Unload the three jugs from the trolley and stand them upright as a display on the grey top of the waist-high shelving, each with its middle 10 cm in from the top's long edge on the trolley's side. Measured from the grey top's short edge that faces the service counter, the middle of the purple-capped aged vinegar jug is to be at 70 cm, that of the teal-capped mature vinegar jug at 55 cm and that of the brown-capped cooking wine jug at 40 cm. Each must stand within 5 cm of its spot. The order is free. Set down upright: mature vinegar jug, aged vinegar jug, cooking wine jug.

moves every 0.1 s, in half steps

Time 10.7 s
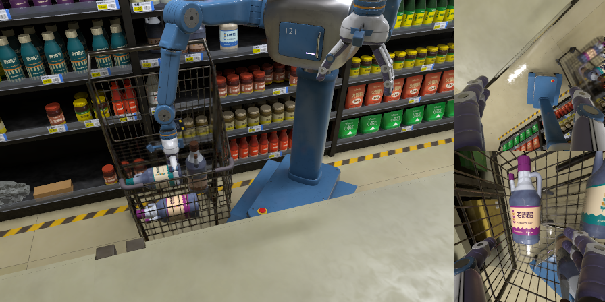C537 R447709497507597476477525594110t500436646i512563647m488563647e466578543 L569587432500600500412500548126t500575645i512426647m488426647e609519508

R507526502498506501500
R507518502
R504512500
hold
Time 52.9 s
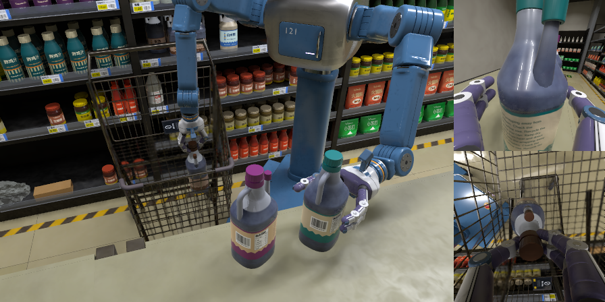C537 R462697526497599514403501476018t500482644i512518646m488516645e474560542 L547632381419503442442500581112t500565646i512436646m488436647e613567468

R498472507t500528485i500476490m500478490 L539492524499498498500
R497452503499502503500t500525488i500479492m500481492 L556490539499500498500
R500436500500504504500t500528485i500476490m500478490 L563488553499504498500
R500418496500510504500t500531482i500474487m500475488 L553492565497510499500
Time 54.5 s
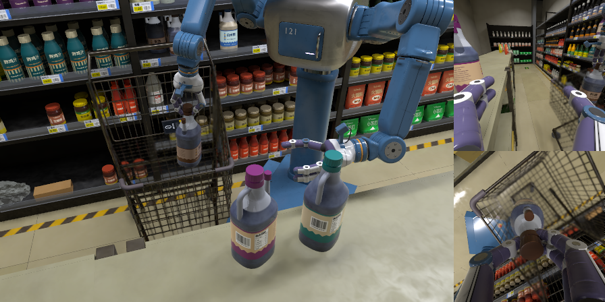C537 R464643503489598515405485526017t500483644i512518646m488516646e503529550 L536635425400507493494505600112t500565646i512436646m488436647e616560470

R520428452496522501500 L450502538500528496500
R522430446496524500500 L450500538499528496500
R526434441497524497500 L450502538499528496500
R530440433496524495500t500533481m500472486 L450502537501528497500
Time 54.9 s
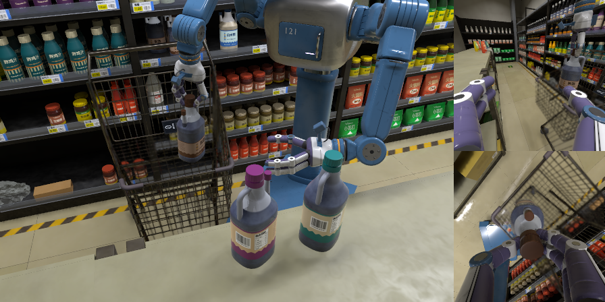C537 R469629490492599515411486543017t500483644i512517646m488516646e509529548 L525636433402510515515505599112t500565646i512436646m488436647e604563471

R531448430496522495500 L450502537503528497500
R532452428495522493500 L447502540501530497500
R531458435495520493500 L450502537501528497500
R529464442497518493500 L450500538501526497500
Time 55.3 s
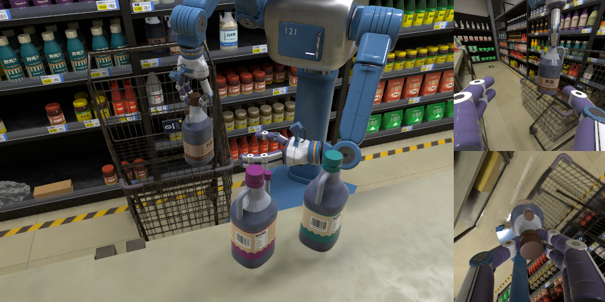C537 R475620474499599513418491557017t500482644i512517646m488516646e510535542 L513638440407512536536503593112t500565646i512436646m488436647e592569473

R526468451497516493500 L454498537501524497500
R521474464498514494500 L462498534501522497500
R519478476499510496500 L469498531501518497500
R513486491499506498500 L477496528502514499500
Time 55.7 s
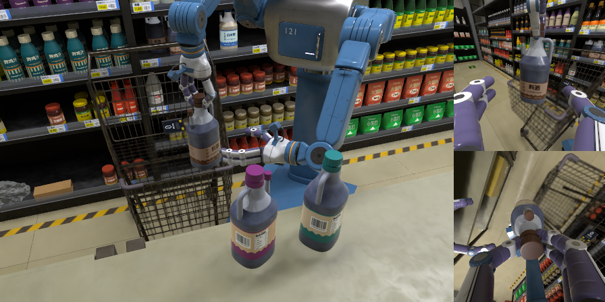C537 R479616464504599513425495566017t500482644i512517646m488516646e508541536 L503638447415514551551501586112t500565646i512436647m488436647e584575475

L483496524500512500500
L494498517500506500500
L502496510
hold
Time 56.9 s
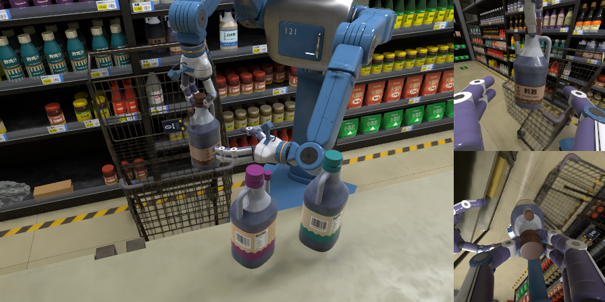C537 R480616464505599512425495566017t500482644i512517646m488516646e508542536 L501638449418514555556500583112t500565646i512436646m488436647e582578476

hold
Rt500533482m500472485 L496498517
L478502528499500498500
L458506542
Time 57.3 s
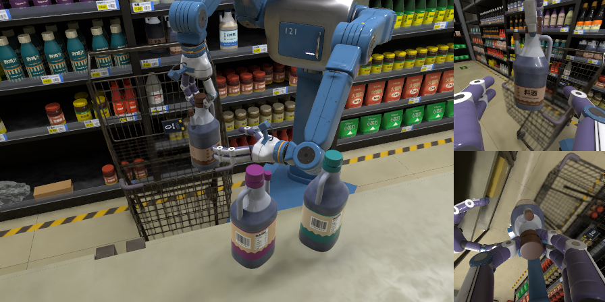C537 R480616464505599512425495566017t500482644i512517646m488516646e508542536 L498639450418514555556500583112t500565646i512436646m488436647e580578477

L444508554497500499500
L441508557497500497500
L445508553
L455506545499500498500
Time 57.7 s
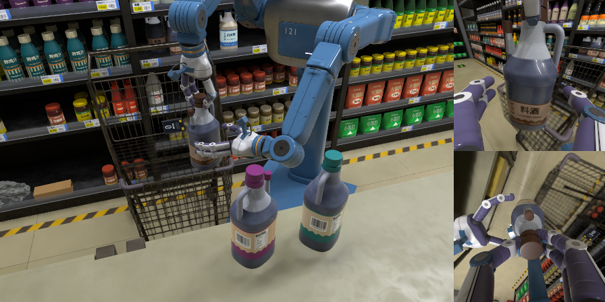C537 R479616464505599512425495566017t500482644i512517646m488516646e508542536 L485642460418517555556500583112t500565646i512436646m488436647e572579482

L467504536
L478500528
hold
hold
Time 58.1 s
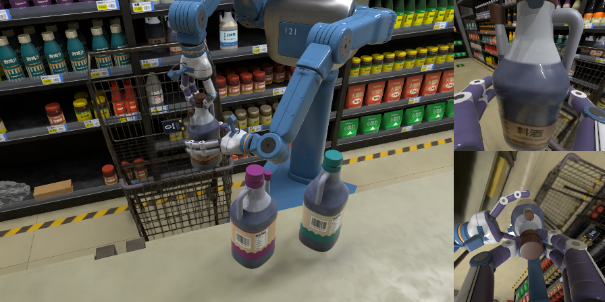C537 R479616464505599512425495566017t500482644i512517646m488516646e508542536 L479643464418517555556499583112t500565646i512436646m488436647e569581485

hold
hold
hold
L506492510
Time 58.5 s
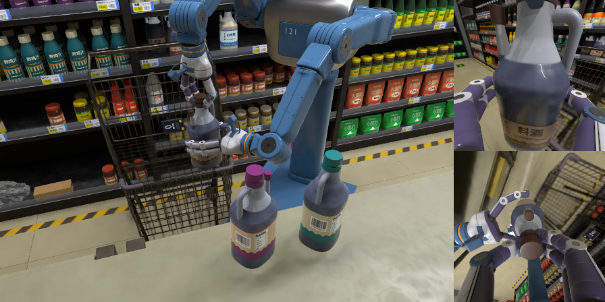C537 R480616464505599512425495566017t500482644i512517646m488516646e508542536 L479643464418517555556499583112t500565646i512436646m488436647e569580485

hold
hold
hold
Lt500489500i500512500m500511500
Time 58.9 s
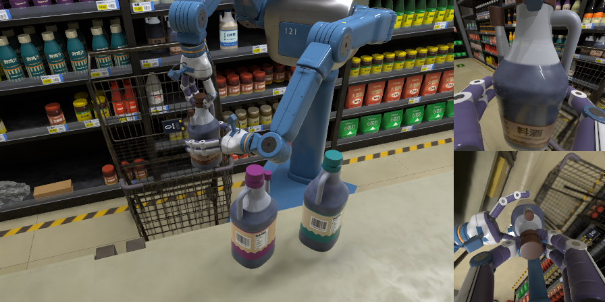C537 R480616464505599512425495566017t500482644i512517646m488516646e508542536 L480643464418517555556500583112t500565646i512436646m488436647e569580485

hold
Lt500490500i500512500m500511500
Lt500494500i500512500m500511500
Lt500496500i500512500m500511500
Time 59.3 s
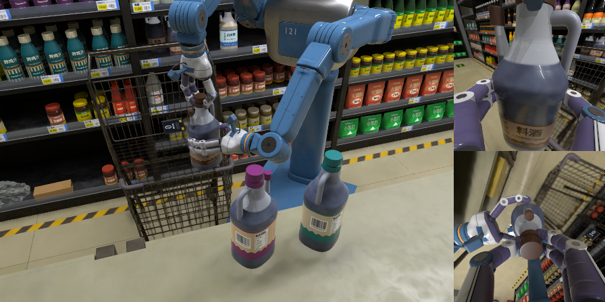C537 R480616464505599512425495566017t500482644i512517646m488516646e508542536 L480643464418517555556499583087t500554646i512450647m488449647e569580485

Rt500532482m500471484 Li500501500m500511500
Lt500490501i500510500
Lt500471498i500522498m500520498
Lt500458493i500533495m500531496
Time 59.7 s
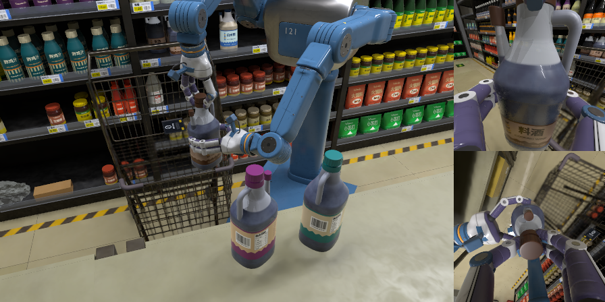C537 R480616464505599512425495566017t500482644i512517646m488516646e508542536 L480643464418517555556499583082t500553646i512453647m488453647e569580485

hold
Lt500455489i500538492m500536493
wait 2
R505498509t500518493i500485494m500485493 Lt500456490
Rt500500501i500499500m500499500
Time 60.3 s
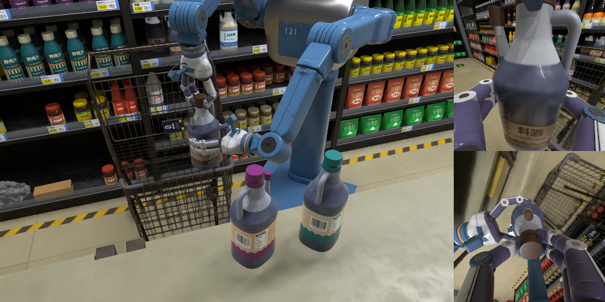C537 R480616464505599512425495566018t500482645i512517646m488516646e508542536 L480643464419517555556499583081t500551645i512453647m488453647e569580485

Rt500498500i500502500m500502500
R505496509t500497499i500504500m500504500
Rt500491499i500511500m500512500
Rt500482500i500517500m500520500
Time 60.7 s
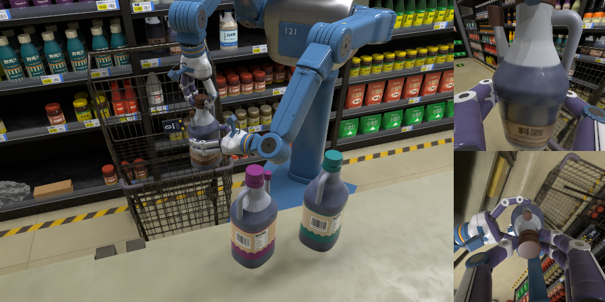C537 R480616464505599512425495566033t500474645i512524646m488523646e508542536 L480644464418517555556499583081t500551645i512454646m488453647e569580485

Rt500486500i500513500m500515500
Rt500493500m500508500
hold
hold
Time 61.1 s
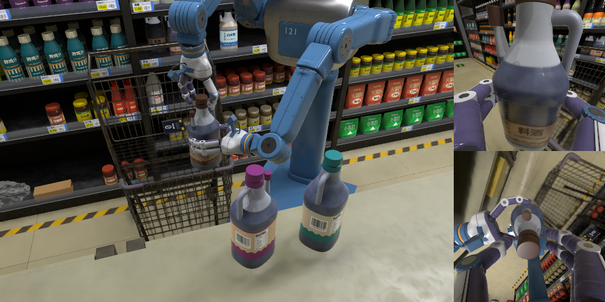C537 R479616464505599512425495566054t500464645i512535646m488535646e508542536 L480643464418517555556499583081t500551645i512454646m488453647e569580485

R505486509
R505466507
R494448513
R479442529
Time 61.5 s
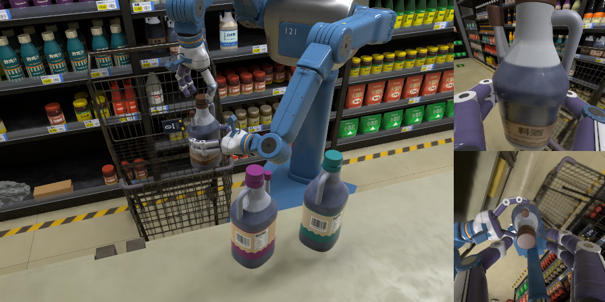C537 R478608464505599512425495566054t500464645i512535646m488535646e507541537 L480643464418517555556499583081t500551645i512454646m488453647e569580485

R462450551 L513490501498500501500
R450468571 L525488488497496503500
R447482574 L544484470495494504500
R453486567 L561482457493490503500
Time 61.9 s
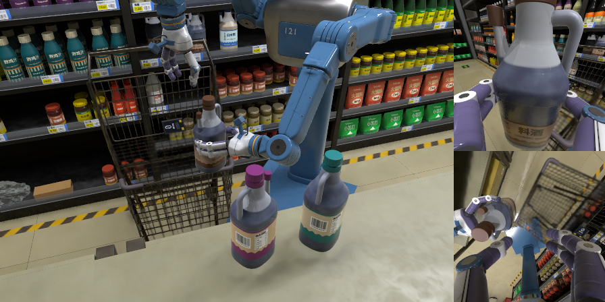C537 R466602477505599512425496566054t500464645i512535646m488535646e502533546 L485642458416517552553503585081t500551645i512454646m488453647e572579482

R461488556 L572478449492488501500
R467490549 L583470442491486499500
R479494536 L587464443492486497500
L588464445494484496500
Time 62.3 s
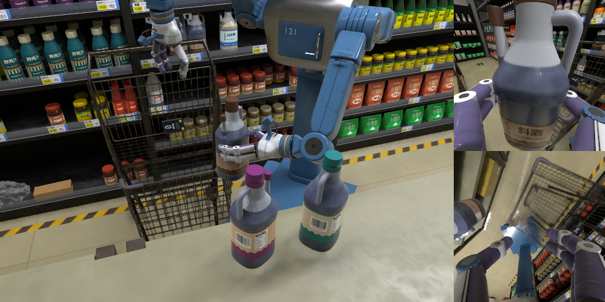C537 R460601484505599512425496566054t500464645i512535646m488535646e498529552 L502637445411521542544507590081t500551645i512454646m488453647e583569477

R503496507 L587466447496486495500
L589464448498486494500
L592464450498486494500
L593464453499486496500
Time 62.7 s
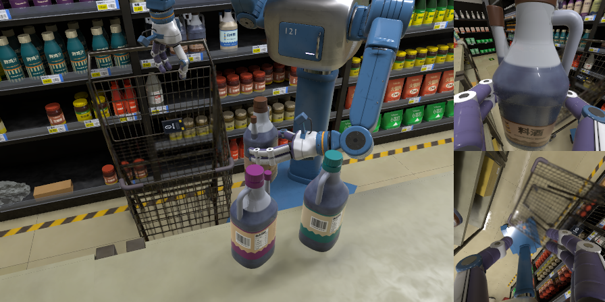C537 R460601484505599512425495566054t500464645i512535646m488535646e498529552 L521632433408524532534507594081t500551645i512454646m488453647e598561473

R504496509498500501500 L596464454499486498500
L597464456502486499500
L599466457503486501500
R504498505 L599470462501486504500
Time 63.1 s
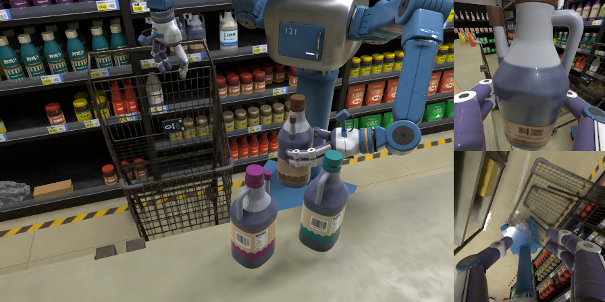C537 R460601484505599512425496566054t500464645i512535646m488535646e498528553 L541625423405523523525506597081t500551645i512454646m488453647e617557471

L599472462502486506500
L600474459505484507500
L599480456505484507500
L589488453502482506500
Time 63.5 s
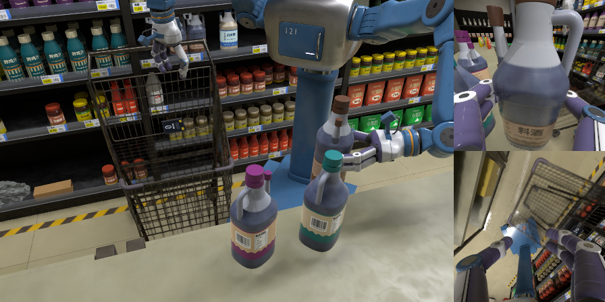C537 R460601484505599512425496566054t500464645i512535646m488535646e498529553 L561622413402517512513504599081t500551645i512454646m488453647e634559471

L581492448501480504500
L567496446503480503500
L558500450503482501500
L550502453502482499500
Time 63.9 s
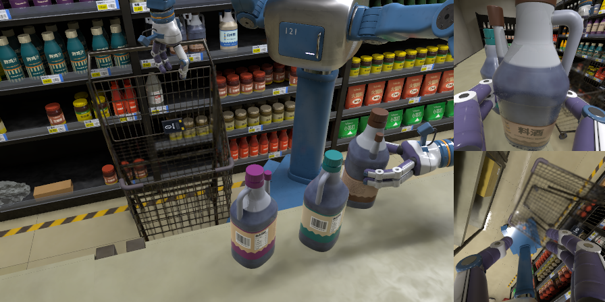C537 R460601484505599512425496566054t500464645i512535646m488535646e498529553 L574623401401515500500502600081t500551645i512454646m488453647e641565471

L545504457502482499500
L542508465500484500500
L535514474500488500500
L526522484500490500500
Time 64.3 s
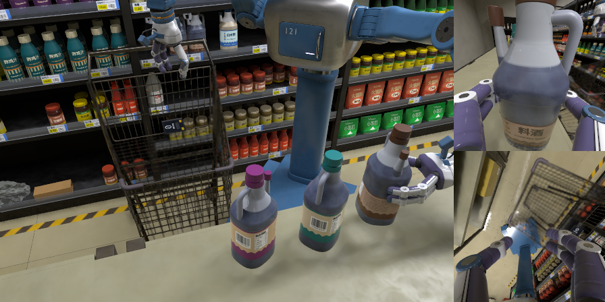C537 R460601484505599512425496566054t500464645i512535646m488535646e498529553 L582627392401514491491501600081t500551645i512454646m488453647e642571469

L515524494
L508524503499496498500
L505518507
L505514509
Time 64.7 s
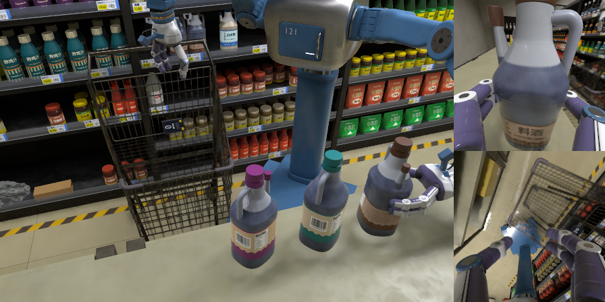C537 R460601484505599512425496566054t500464645i512535646m488535646e498529553 L583633390402514489489502599081t500551645i512454646m488453647e640576468

L504506509
L505504509
hold
hold
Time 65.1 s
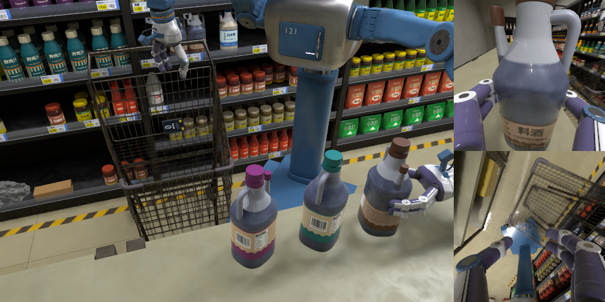C537 R460601484505599512425496566054t500464645i512535646m488535646e498529553 L583633390402514489489502599081t500551645i512453646m488453647e640578467

hold
hold
hold
R501496504
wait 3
Rt500488500i500513500m500512500 L504506511t500476498i500520498m500519498
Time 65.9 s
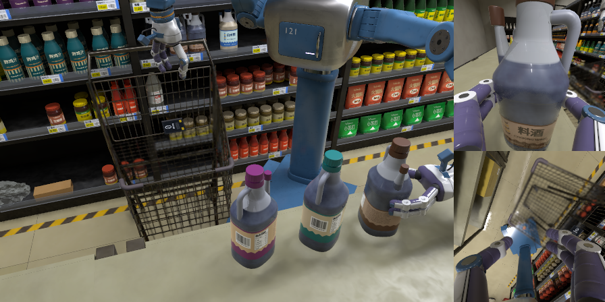C537 R460601484505599512425496566054t500464645i512535646m488535646e498529552 L583633390402514488489502599081t500551645i512453646m488453647e640578467

Rt500482500i500518500m500518500 Lt500499500i500500501m500500501
Rm500516500 Lt500502500i500498500m500498500
Rt500491500 Lt500505500i500497500m500497500
Lt500510500i500492500m500492500
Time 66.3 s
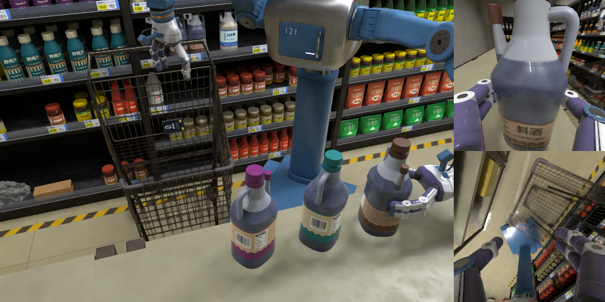C537 R460601484505599512425496566088t500447645i512552646m488552646e498529552 L583634391402514489489502599087t500554645i512449647m488449647e640578467

L505500507t500514500i500484500m500484500
Lt500510500i500487500m500487500
Lt500504500i500493499m500493499
Lm500499499
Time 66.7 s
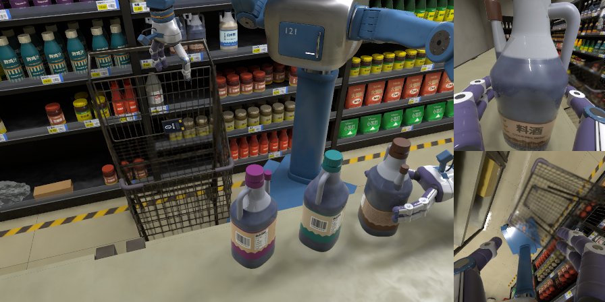C537 R460601484505599512425496566090t500446645i512552646m488553646e498529552 L583634391402515489489502599113t500566645i512436647m488435647e640578467

hold
hold
hold
L514494508i500501500
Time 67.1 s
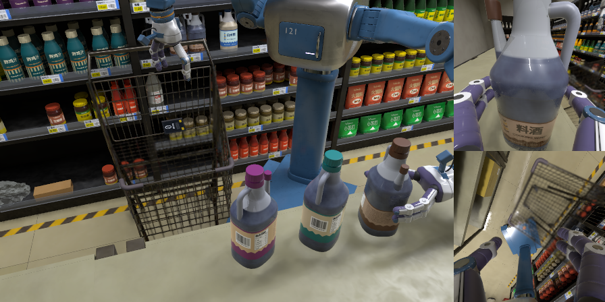C537 R460601484505599512425496566090t500446645i512552646m488553646e498529552 L583634391402515489489502599112t500565645i512435646m488436646e640578467

L531490509
L551486510
L569480512
L579480515
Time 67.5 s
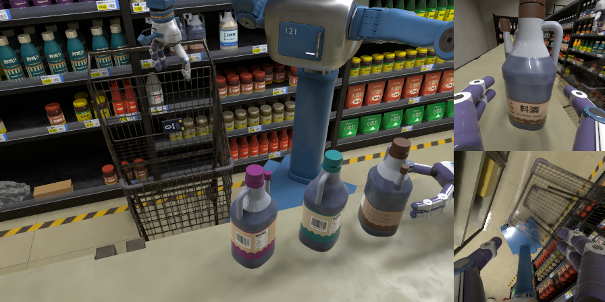C537 R460601484505599512425496566090t500446645i512552646m488553646e498529552 L594632392402515489489502599112t500565645i512436646m488436646e646577469

L583484515
L581486516
L572488515
L559490514
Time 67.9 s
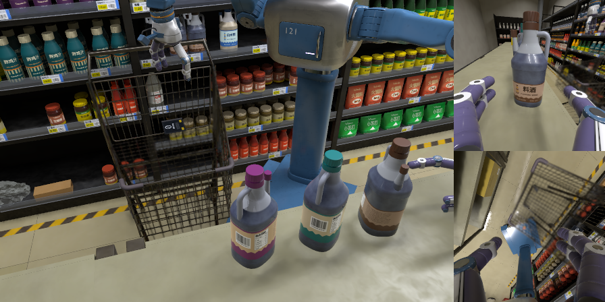C537 R460601484505599512425496566090t500446645i512552646m488553646e498529552 L610630394402515488489502599112t500565645i512436646m488436646e654579472

L551492515
L533492513
L515492511
hold
